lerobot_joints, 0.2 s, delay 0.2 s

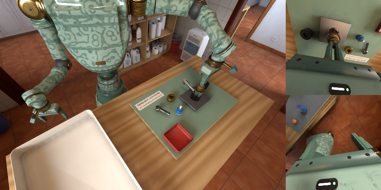R joints 5 -1 13 100 134 126 122, 362 -307 787, 0 0 -100, 0 -100 0, 110. L joints 72 83 -77 89 117 -97 62, 393 552 1008, -1 0 -100, 46 -89 0, 8. Torso joints 401. Base. Camera 828 131 1505, -62 12 -78, 17 99 3
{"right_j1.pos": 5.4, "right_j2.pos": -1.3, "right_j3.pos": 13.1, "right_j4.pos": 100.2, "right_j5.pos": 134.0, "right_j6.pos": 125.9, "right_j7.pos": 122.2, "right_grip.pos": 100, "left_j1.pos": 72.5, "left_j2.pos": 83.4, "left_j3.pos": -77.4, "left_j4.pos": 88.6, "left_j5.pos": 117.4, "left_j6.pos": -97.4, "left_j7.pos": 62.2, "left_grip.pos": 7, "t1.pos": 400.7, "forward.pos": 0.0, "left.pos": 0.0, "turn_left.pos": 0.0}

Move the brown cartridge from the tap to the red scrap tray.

{"right_j1.pos": 5.3, "right_j2.pos": -1.3, "right_j3.pos": 13.2, "right_j4.pos": 100.3, "right_j5.pos": 134.2, "right_j6.pos": 125.8, "right_j7.pos": 122.2, "right_grip.pos": 100, "left_j1.pos": 73.5, "left_j2.pos": 83.9, "left_j3.pos": -76.6, "left_j4.pos": 89.5, "left_j5.pos": 118.5, "left_j6.pos": -99.8, "left_j7.pos": 63.6, "left_grip.pos": 0, "t1.pos": 400.7, "forward.pos": 0.0, "left.pos": 0.0, "turn_left.pos": 0.0}
